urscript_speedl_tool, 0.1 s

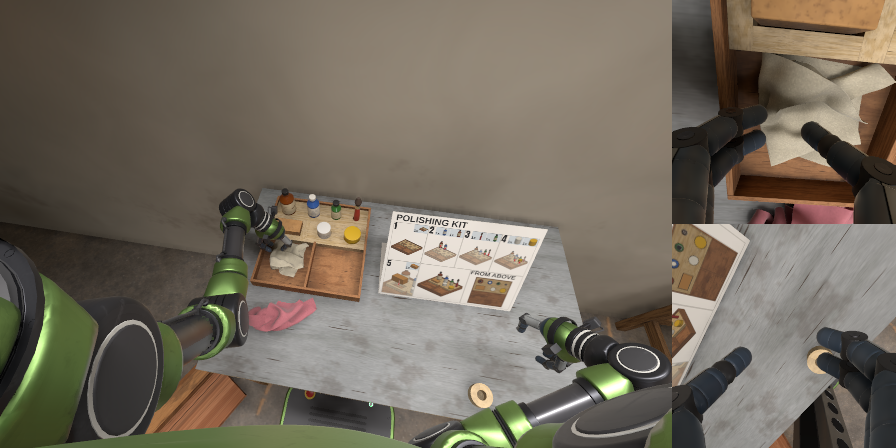R 467 758 139, 5 99 12, 50 8 -86, 53, tips 0 -36 146, 12 35 147, -12 35 147. L -201 906 469, 0 100 0, 99 0 -16, 28, tips 0 23 146, 12 -22 147, -12 -22 147. Base. Camera 977, 0 85 53, 100 0 0

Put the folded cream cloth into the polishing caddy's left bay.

speedl(in_tool([0.000, 0.000, 0.000, 0.00, 0.00, 0.00]), a=5) # right
rq_move(147) # right
set_thumb([0.000, 0.000, 0.000]) # right
set_index([0.000, 0.000, 0.000]) # right
set_middle([0.000, 0.000, 0.000]) # right
speedl(in_tool([0.005, -0.002, 0.096, 0.00, 0.00, 0.00]), a=5) # left
rq_move(198) # left
set_thumb([0.000, 0.000, 0.000]) # left
set_index([0.000, 0.000, 0.000]) # left
set_middle([0.000, 0.000, 0.000]) # left
set_base([0.000, 0.000, 0.00])
